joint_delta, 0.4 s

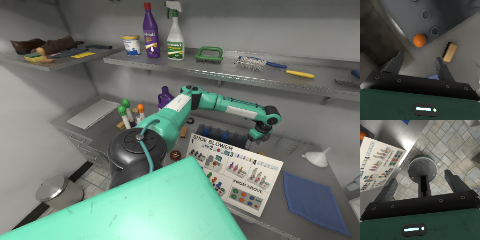R joints 111 25 -92 106 -70 92 -99, 500 -39 457, 0 0 -100, 0 -100 0, 110. L joints 77 47 -87 86 81 -83 127, 653 313 189, 0 0 -100, 100 -4 0, 71. Torso joints 856. Base. Head 65 40. Camera 94 77 756, 32 69 -65, 91 -42 0

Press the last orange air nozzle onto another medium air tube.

R499500499501499499500500 L448476469455471578490500 T501 B500500500
